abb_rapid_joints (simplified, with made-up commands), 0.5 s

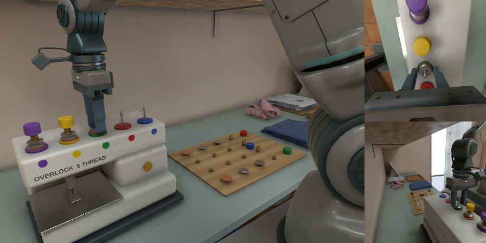R joints -39 23 -18 103 9 55 103, 501 206 230, 0 0 -100, 100 8 0, 40. Torso joints 537. Base. Camera -44 329 418, 79 -51 -34, -55 -83 -2
MoveAbsJ [-39.3,23.1,-18.1,103.0,8.9,55.3,102.7], v10, fine, tool0;
g_MoveTo 39.7;
Set_torso [536.7];
Set_base [0.0,0.0,0.0];

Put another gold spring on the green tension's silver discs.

MoveAbsJ [-37.0,17.5,-19.8,100.5,6.9,63.2,100.2], v150, fine, tool0;
g_MoveTo 28.6;
Set_base [-0.1,0.0,0.0];
